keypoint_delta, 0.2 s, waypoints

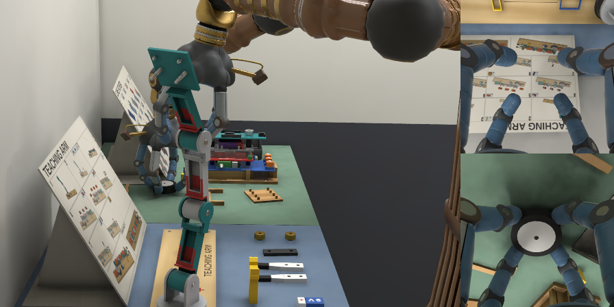R -162 626 1958, 0 100 0, 28 0 96, 58, tips 0 -39 178, 38 0 178, 0 38 179, -39 0 179. L -78 355 1412, -24 97 -3, 71 16 -69, 74, tips 0 47 179, 47 0 179, 0 -47 179, -46 0 179. Base. Camera 652, 1 27 96, 100 -2 0

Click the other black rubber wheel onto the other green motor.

R500482499504499515497499488t500515494i478500490m500477490r522500491 L497503525490500519520501514t500495500i496500500m500504500r504500500 B500500500
